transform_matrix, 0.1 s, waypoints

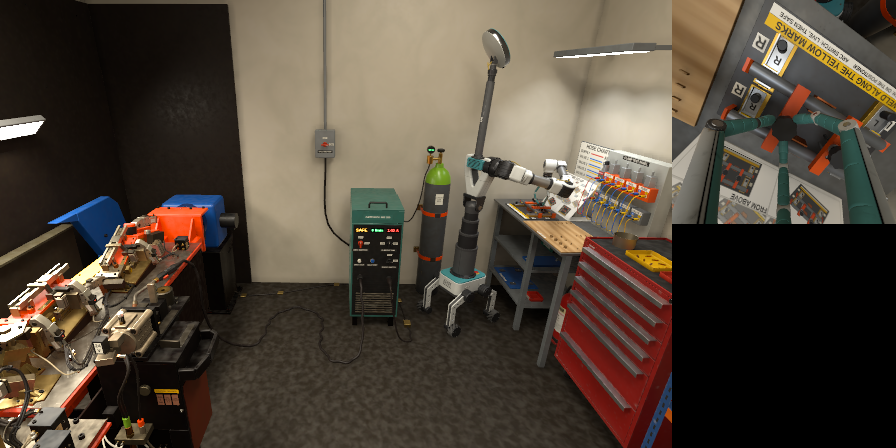R 535 -173 939, 0 0 -100, 47 88 0, 32, tips 0 -21 199, 19 11 199, -22 11 199. Base. Camera -2081 -1893 1830, 43 83 -36, 89 -46 0
matrix: -0.885 0.466 0.001 0.535 0.466 0.885 -0.005 -0.173 -0.003 -0.004 -1.000 0.939; gripper: 0.032; thumb: 0.000 -0.021 0.199; index: 0.019 0.011 0.199; middle: -0.022 0.011 0.199
base: 0.000 0.000 0.000

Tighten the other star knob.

matrix: -0.882 0.471 0.001 0.534 0.471 0.882 -0.004 -0.172 -0.002 -0.003 -1.000 0.941; gripper: 0.036; thumb: 0.000 -0.022 0.199; index: 0.021 0.012 0.199; middle: -0.023 0.012 0.199
